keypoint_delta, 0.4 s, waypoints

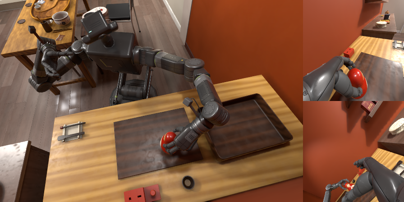R -410 450 491, 95 -6 -32, -32 5 -95, 96, tips 15 -12 123, 21 106 124, 4 106 125, -13 107 122, -28 104 102. L 52 642 210, -42 87 26, 52 -1 86, 65, tips 15 -6 124, 24 -87 125, 6 -86 125, -10 -40 65, -22 -40 58. Base. Camera 795, -4 85 53, 100 5 0

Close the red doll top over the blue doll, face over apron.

L500480501507500512492500488t500507500i500493500m500492500r500500500l500500501 B500500500
